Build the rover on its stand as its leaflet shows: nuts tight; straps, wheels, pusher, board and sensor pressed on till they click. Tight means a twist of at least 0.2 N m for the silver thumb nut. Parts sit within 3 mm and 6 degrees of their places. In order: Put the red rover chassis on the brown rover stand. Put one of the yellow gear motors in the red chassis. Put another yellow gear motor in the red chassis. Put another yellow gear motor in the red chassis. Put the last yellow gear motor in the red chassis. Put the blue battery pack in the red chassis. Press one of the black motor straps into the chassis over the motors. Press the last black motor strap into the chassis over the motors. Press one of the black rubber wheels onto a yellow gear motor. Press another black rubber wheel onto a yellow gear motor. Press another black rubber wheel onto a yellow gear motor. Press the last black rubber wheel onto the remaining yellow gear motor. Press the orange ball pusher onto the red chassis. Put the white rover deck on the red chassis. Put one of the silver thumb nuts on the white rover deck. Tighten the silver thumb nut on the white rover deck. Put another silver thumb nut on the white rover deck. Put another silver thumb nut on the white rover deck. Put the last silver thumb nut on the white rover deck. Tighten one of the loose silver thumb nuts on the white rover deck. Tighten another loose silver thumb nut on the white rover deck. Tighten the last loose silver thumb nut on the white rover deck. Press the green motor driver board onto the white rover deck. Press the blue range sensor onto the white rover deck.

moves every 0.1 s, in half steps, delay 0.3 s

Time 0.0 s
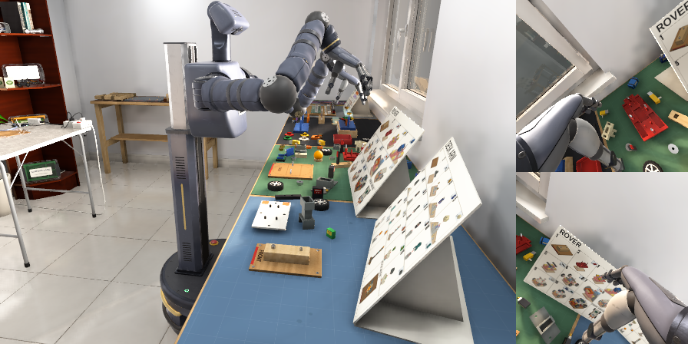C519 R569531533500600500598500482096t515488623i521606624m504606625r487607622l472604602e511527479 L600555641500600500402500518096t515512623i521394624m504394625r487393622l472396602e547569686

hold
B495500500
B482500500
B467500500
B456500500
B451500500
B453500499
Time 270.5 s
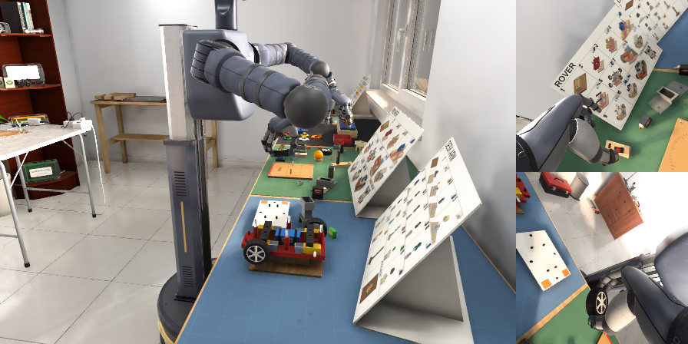C519 R516576518501598522401505484049t515511624i524574625m506576625r490542556l478542551e523529440 L576568587500600500424500564053t515500624i515407625m506456574r490460566l478461559e533504678

R503500464488534497500
R503500464487536499500
R503500464487536502500
R504500463487534502500
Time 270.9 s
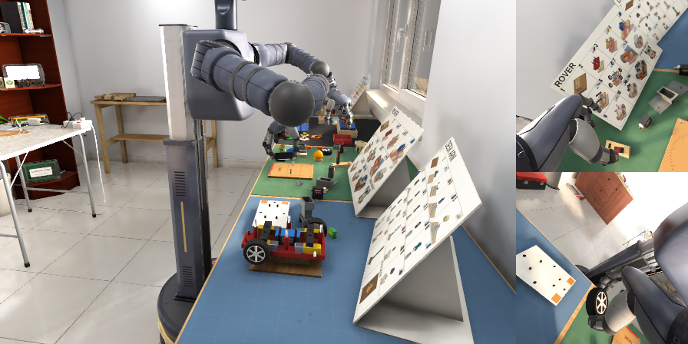C519 R517576510508599512401506510049t515511624i524574625m506576625r490542556l478542551e514526432 L576568587500600500424500564053t515500624i515407625m506456574r490460566l478461559e533504678

R504500463487534502500e462480477
R504500463487534502500
R505498465489536503500
R505500465488536504500
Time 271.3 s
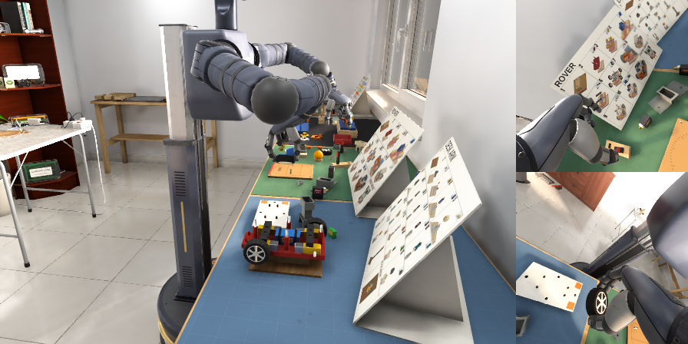C519 R518576501509600500407508535049t515511624i524574625m506576625r490542556l478542551e505523426 L576568587500600500424500564053t515500624i515407625m506456574r490460566l478461559e533504678

R504500463487534506500
R505500461489534507500
R506500464490534505500
R506500464490534505500
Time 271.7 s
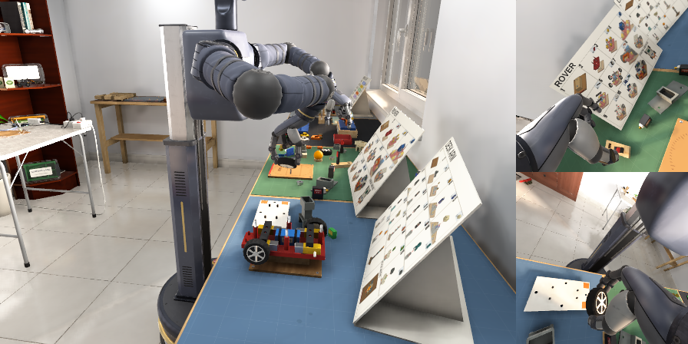C519 R519576492504599487421511561049t515511624i524574625m506576625r490542556l478542551e495520421 L576568587500600500424500564053t515500624i515407625m506456574r490460566l478461559e533504678

R506500464490536508500
R507500462490536508500
R507500462490534508500
R507500462492534509500
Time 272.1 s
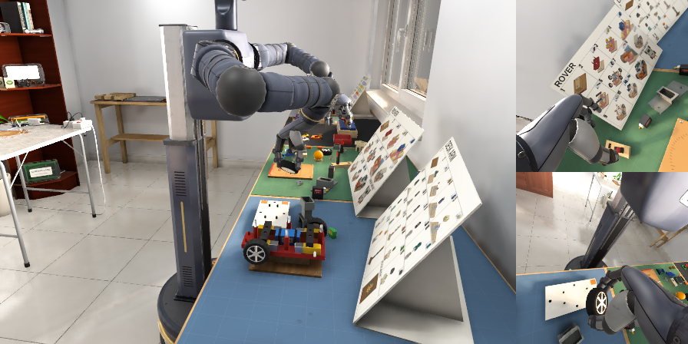C519 R520576483494598480439513578049t515511624i524574625m506576625r490542556l478542551e487518419 L576568587500600500424500564053t515500624i515407625m506456574r490460566l478461559e533504678

R505500461494534510500
R505500461494534510500
R506500464494532510500
R505500477496520507500
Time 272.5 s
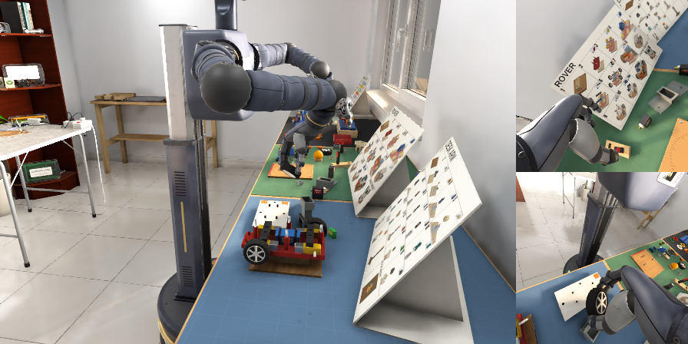C519 R521576476483596477459515590049t515511624i524574625m506576625r490542556l478542551e482517417 L576568587500600500424500564053t515500624i515407625m506456574r490460566l478461559e533504678

hold
hold
R499500502
hold
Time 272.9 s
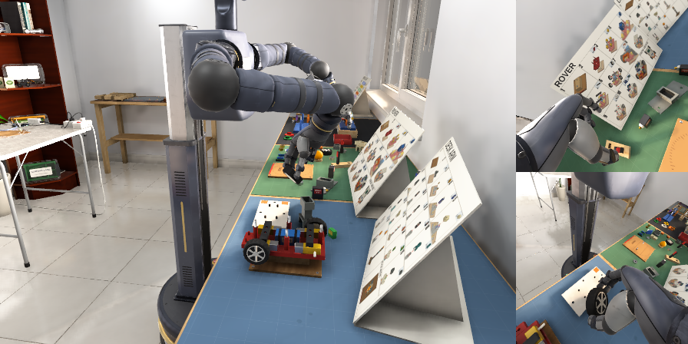C519 R521576469471593478478516596049t515511624i524574625m506576625r490542556l478542551e478516417 L576568587500600500424500564053t515500624i515407625m506456574r490460566l478461559e533504678

hold
R503500483497516505500
R507500466496530510500
R506500459497536512500
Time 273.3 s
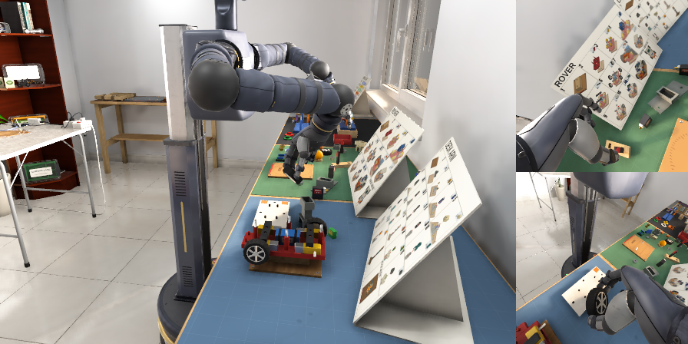C519 R521576469471593478478516596049t515511624i524574625m506576625r490542556l478542551e478516417 L576568587500600500424500564053t515500624i515407625m506456574r490460566l478461559e533504678

R505502458497536512500
R506502459497534512500
R506500459497534512500t503537491i497481495m500482494r500501500
R506500459500536512500
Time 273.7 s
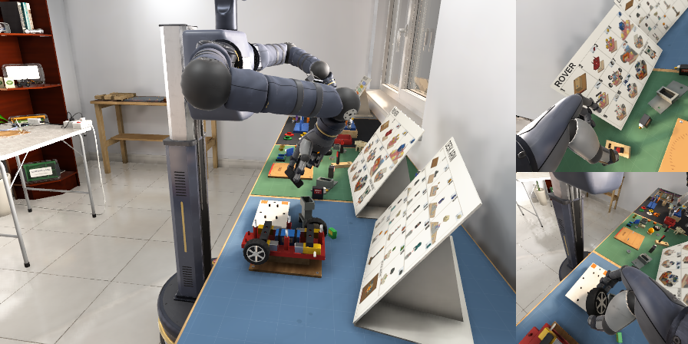C519 R522576462460590483498517598049t515511624i524574625m506576625r490542556l478542551e475515416 L576568587500600500424500564053t515500624i515407625m506456574r490460566l478461559e533504678

R505502458500536512500
R505502458502534513500
R506500456502534513500
R506500456502534513500
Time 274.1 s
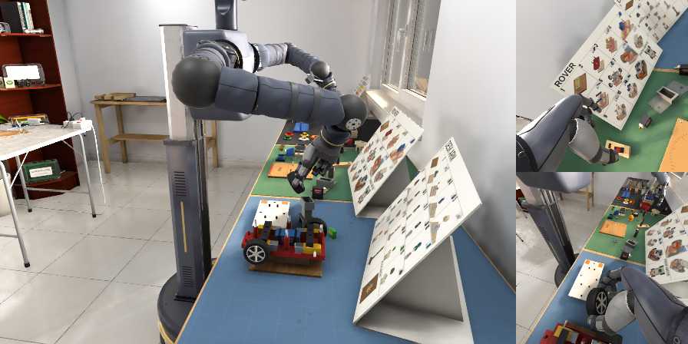C519 R523576452448585497526519595049t515511624i523574625m506576625r490543556l478542551e470514416 L576568587500600500424500564053t515500624i515407625m506456574r490460566l478461559e533504678

R505502458503534511500
R505502458504534512500
R503500457505534510500
R503502457505536510500
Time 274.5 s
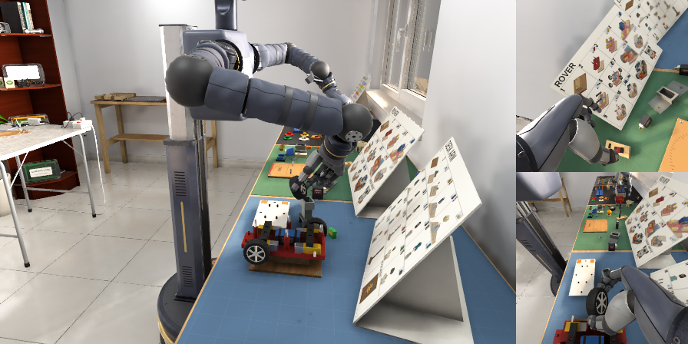C519 R524576444441580513548521585049t515511624i523574625m506576625r490543556l478542551e467513416 L576568587500600500424500564053t515500624i515407625m506456574r490460566l478461559e533504678

R503502457505536510500
R503500457507534511500
R503500457508534510500
R502502459508534510500
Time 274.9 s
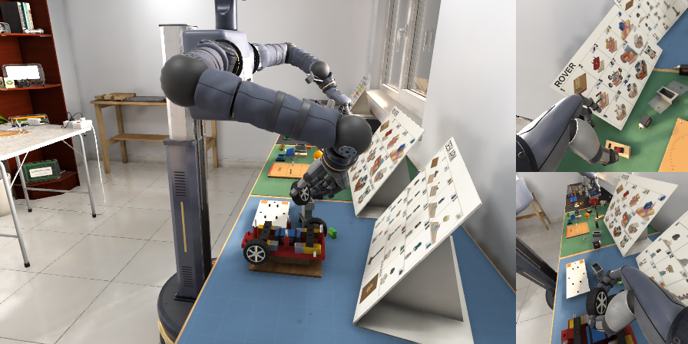C519 R524576436441575531565522573049t515511624i523574625m506576625r490543556l478542551e466513416 L576568587500600500424500564053t515500624i515407625m506456574r490460566l478461559e533504678

R502502459507534507500
R500502458509534508500
R500502458509536508500
R502504459510536506500
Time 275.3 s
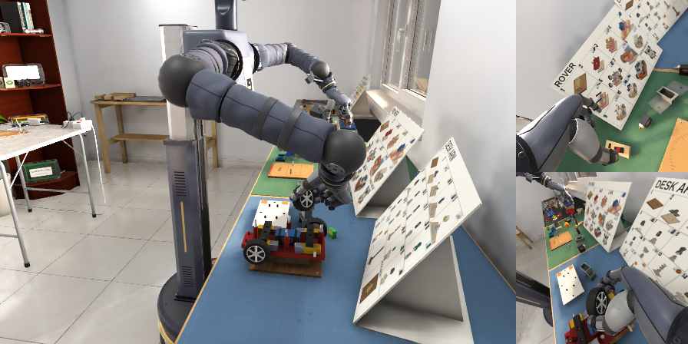C519 R525576427446568550580523555049t515511624i523574625m506576625r490543556l478542551e465513416 L576568587500600500424500564053t515500624i515407625m506456574r490460566l478461559e533504678

R500506458511534505500
R500510458511534505500
R500514458511534505500
R500520458511536505500
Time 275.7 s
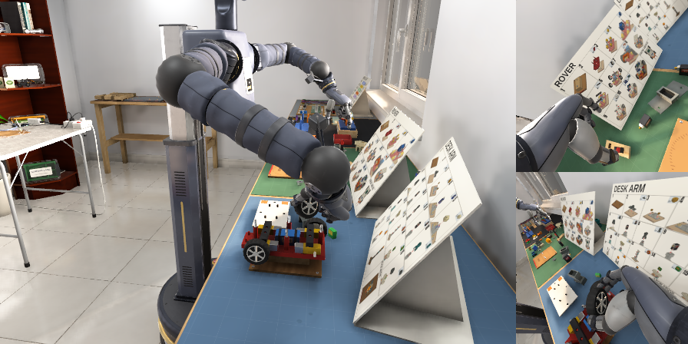C519 R526576417461560570592524531049t515511624i523574625m506576625r490543556l478542551e464514416 L576568587500600500424500564053t515500624i515407625m506456574r490460566l478461559e533504678

R500526462511534502500
R501528472509524501500
R500526481506516501500
R499526486504514500500
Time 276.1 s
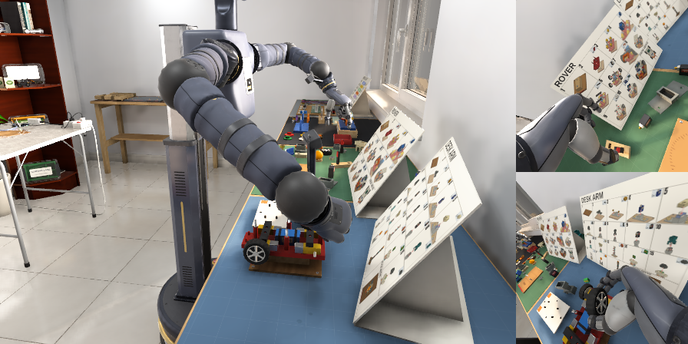C519 R527580409480552583597525508049t515511624i523574625m506576625r490543556l478542551e465516416 L576568587500600500424500564053t515500624i515407625m506456574r490460566l478461559e533504678

R499526486504512500500
R498528485504512500500
R501544484504516500500
R499566483506520501500
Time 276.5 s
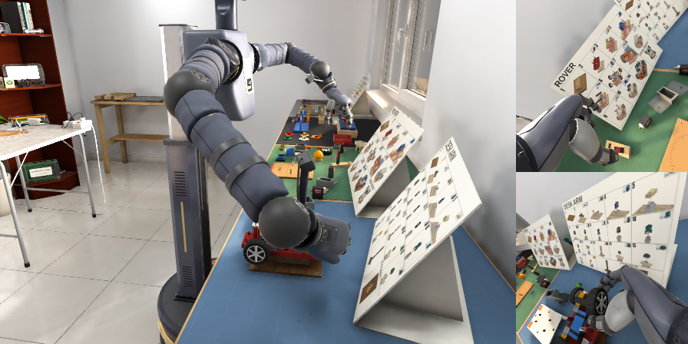C519 R527585406489548587597525499049t515511624i523574625m506576625r490543556l478542551e466520417 L576568587500600500424500564053t515500624i515407625m506456574r490460566l478461559e533504678

R500568496504516500500
R503554511503510499500
R502528513
L499500502
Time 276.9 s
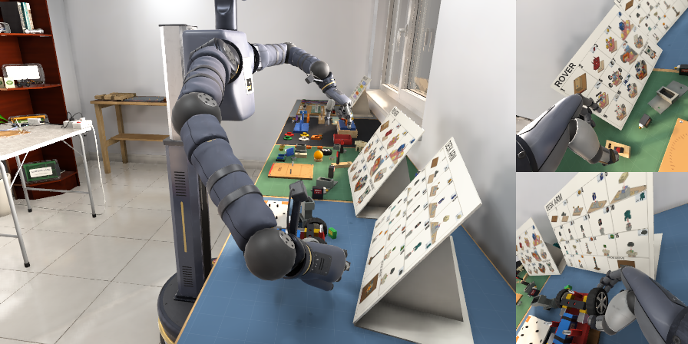C519 R527598402500544590596526487049t515511624i523574625m506576625r490543556l478542551e469534420 L576568587500600500424500564053t515500624i515407625m506456574r490460566l478461559e533504678

R502500501
R500500500500500500500
R500500500
hold
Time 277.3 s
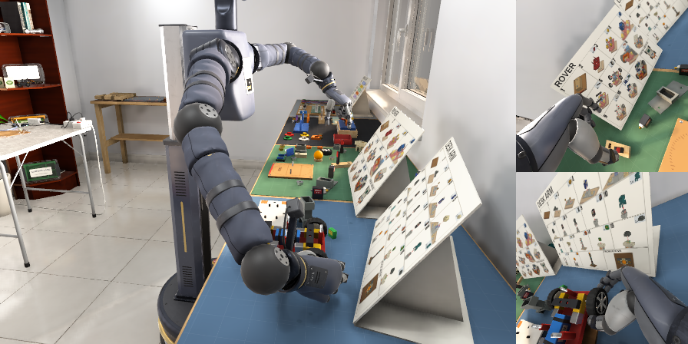C519 R528602404502544590595526485049t515511624i523574625m506576625r490543556l478542551e469536420 L576568587500600500424500564053t515500624i515407625m506456574r490460566l478461559e533504678

hold
hold
R501498506
R503498511
R502498515
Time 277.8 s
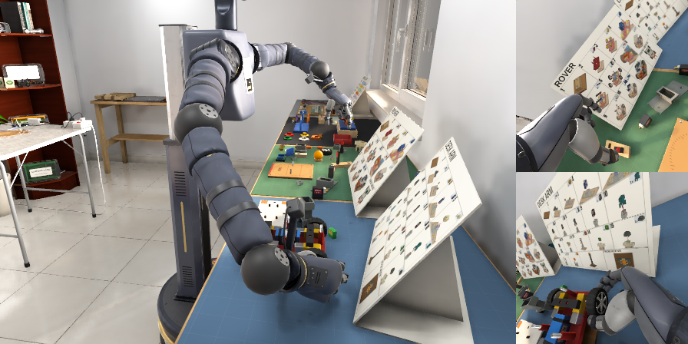C519 R528602404502544590595526485049t515511624i523574625m506576625r490543556l478542551e469536420 L576568587500600500424500564053t515500624i515407625m506456574r490460566l478461559e533504678

R504498517
R503500514t502536491
R503500511
R501500510
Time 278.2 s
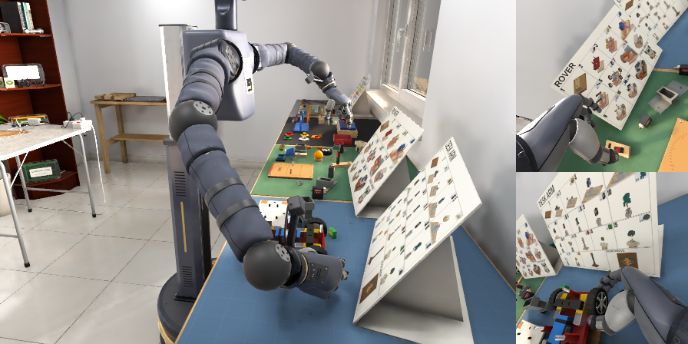C519 R528602407502544590595526485049t515511624i523574625m506576625r490543556l478542551e466534420 L576568587500600500424500564053t515500624i515407625m506456574r490460566l478461559e533504678

R501502510
R501502510
hold
R500502504
